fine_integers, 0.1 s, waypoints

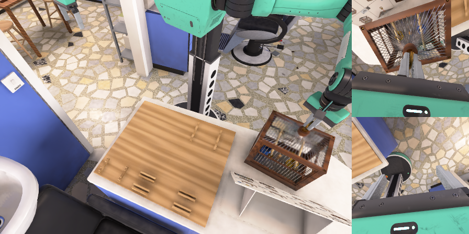R 475 -348 467, 0 0 -100, 0 -100 0, 110. L 234 689 325, 0 0 -100, -34 -94 0, 6. Base. Camera 840 585 930, -44 -39 -81, -65 76 -2
47471,-34807,46740,31412,-15,-59,11000,23396,68931,32543,30916,-5474,43,642,0,0,0

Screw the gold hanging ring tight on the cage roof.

47493,-34788,46828,31415,-13,-30,11000,23368,68987,32562,27357,-15259,-85,29,-23,4,2
